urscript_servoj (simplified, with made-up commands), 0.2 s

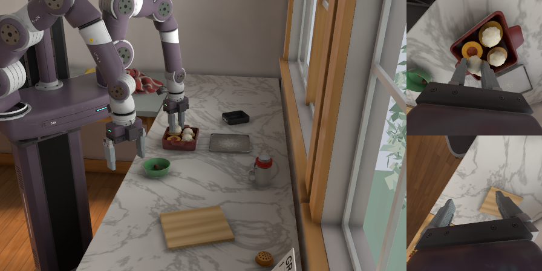R joints -36 32 10 114 0 24 36, 349 22 220, 0 0 -100, 0 100 0, 94. L joints 89 9 78 83 3 8 -97, 67 457 93, 1 2 -100, 8 100 2, 35. Torso joints 785. Base. Camera 1317 -605 854, -64 63 -44, 69 72 1
right: servoj([-0.6279, 0.5564, 0.1819, 1.9890, 0.0005, 0.4166, 0.6275])
right: rq_move(0)
left: servoj([1.5525, 0.1577, 1.3642, 1.4569, 0.0495, 0.1463, -1.6847])
left: rq_move(161)
set_torso([0.785])
set_base([0.000, 0.000, 0.0000])

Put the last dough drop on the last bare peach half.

left: servoj([1.5901, 0.1484, 1.3761, 1.4790, 0.0158, 0.1254, -1.6895])
left: rq_move(163)
